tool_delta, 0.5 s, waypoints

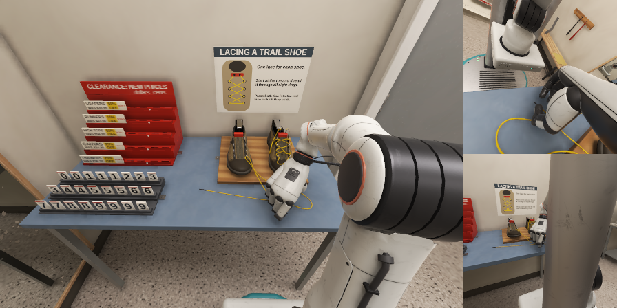R 193 580 387, -1 100 0, -67 -1 -74, 7, tips 24 47 154, 24 90 157, 9 61 104, -14 55 91, -30 55 83. Base. Camera 587, 0 63 78, 100 0 0

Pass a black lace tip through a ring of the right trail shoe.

R481500496500500500497t500500500i500494499m500501501r500502503l500500502
